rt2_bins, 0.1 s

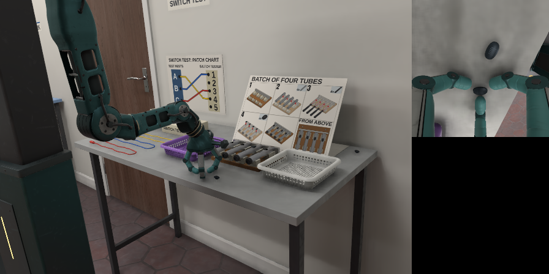R 421 -82 -2, 0 0 -100, -89 46 0, 32, tips 0 -24 136, 21 12 136, -21 12 136. Base. Camera -447 -710 458, 79 55 -29, 55 -83 -8

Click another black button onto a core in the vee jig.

0 128 128 128 128 128 128 215 128 129 128 127 128 128 129 128 128 128 128 128
